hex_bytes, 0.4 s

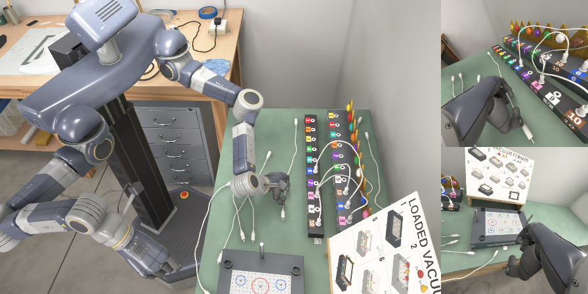R -213 773 333, 17 97 20, 76 0 -65, 17, tips 17 25 107, 17 69 108, 6 44 74, -10 40 66, -21 40 59. L 122 985 630, 40 91 -15, -39 1 -92, 13, tips 17 -27 106, 17 -68 108, 6 -43 74, -10 -40 66, -22 -39 60. Base. Camera 1032, -8 74 66, 99 11 0

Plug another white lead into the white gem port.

800800800800800800D308008008008008008008008008008008008008008008007D68E789157F7B7DFFD527FD80F7FF800800800800800800800800800800800800800800800
